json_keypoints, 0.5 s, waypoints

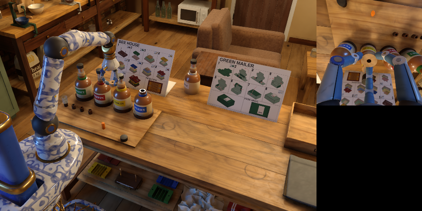R 513 -67 247, 0 0 -100, 39 92 1, 34, tips 0 -25 146, 22 12 146, -21 13 146. Base. Camera -624 -884 1118, 72 34 -60, 43 -90 0
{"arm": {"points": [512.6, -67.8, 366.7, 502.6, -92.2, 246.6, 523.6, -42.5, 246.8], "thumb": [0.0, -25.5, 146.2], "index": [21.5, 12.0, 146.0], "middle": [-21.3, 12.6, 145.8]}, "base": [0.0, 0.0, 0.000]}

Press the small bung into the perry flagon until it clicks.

{"arm": {"points": [583.6, -175.7, 367.2, 575.4, -192.1, 247.0, 593.0, -157.3, 247.4], "thumb": [0.0, -15.5, 142.6], "index": [8.6, 5.1, 140.5], "middle": [-8.8, 5.2, 140.5]}, "base": [0.2, 0.0, 0.000]}
